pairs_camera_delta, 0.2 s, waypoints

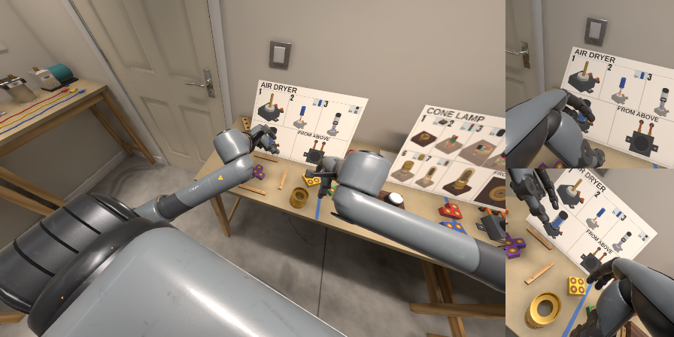R 219 43 537, 0 61 79, 26 -76 59, 76, tips 17 0 124, 28 93 125, 6 93 125, -13 40 67. L 74 -86 599, 71 31 63, 19 78 -60, 29, tips 16 -15 123, 26 -77 125, 6 -44 74, -13 -40 66. Base. Head 28 52. Camera 587, 0 -62 -79

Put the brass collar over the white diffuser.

R: position x=+2 y=+0 z=+1 rotation rx=+0.0 ry=-0.1 rz=+0.1 grip=+1 thumb thumb_x=+0 thumb_y=+0 thumb_z=+0 index index_x=+0 index_y=+0 index_z=+0 middle middle_x=+0 middle_y=+0 middle_z=+0 ring ring_x=+0 ring_y=+0 ring_z=+1 | L: position x=+2 y=+0 z=+0 rotation rx=+0.0 ry=-0.1 rz=+0.0 grip=-1 thumb thumb_x=+0 thumb_y=+0 thumb_z=+0 index index_x=+0 index_y=+0 index_z=+0 middle middle_x=+0 middle_y=+0 middle_z=+0 ring ring_x=+0 ring_y=+0 ring_z=+0 | base forward=-11 left=+0 turn_left=+3.5
